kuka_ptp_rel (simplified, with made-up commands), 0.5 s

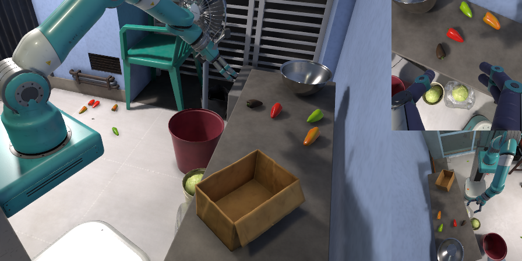R joints 9 49 80 -73 37 164, 618 -200 171, 42 -55 -72, -71 -70 12, 61, tips 0 -38 122, 10 38 123, -10 38 123. Torso joints 519. Camera -201 -708 687, 61 49 -62, 62 -78 0

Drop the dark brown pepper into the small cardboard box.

PTP_REL {A1 3.04, A2 15.78, A3 -15.58, A4 -2.53, A5 -11.46, A6 -1.59}
GRIP(62.1)
